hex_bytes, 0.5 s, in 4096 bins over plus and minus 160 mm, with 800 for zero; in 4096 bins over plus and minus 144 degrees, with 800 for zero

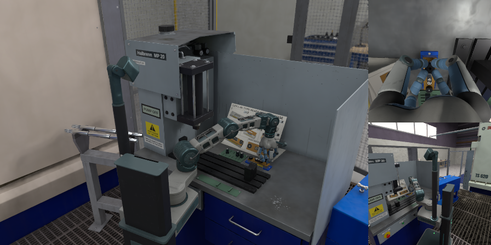R 471 980 1560, -1 100 0, -100 -1 -9, 19, tips 0 -18 157, 19 0 157, 0 20 157, -19 0 157. Base. Camera 1034, -2 42 91, 100 4 0

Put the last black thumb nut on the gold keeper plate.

81E7E6832800800800F978008008007FF80D8008008008007FF80D800800800800
